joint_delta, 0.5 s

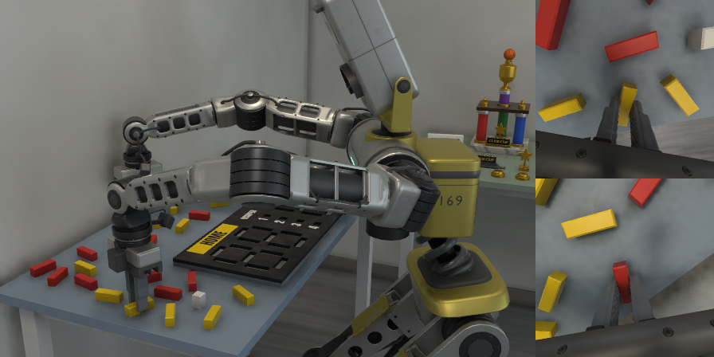R joints 101 20 -123 40 -60 80 -113, 614 -252 22, 0 1 -100, 80 60 1, 15. L joints 112 31 -126 79 -66 72 -100, 525 210 22, -1 1 -100, -67 74 1, 15. Torso joints 232. Base. Camera 277 1219 592, 1 -95 -31, -100 -1 0

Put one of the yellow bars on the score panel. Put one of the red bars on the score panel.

R517503503507500515504485 L517504507504506519501485 B500500500
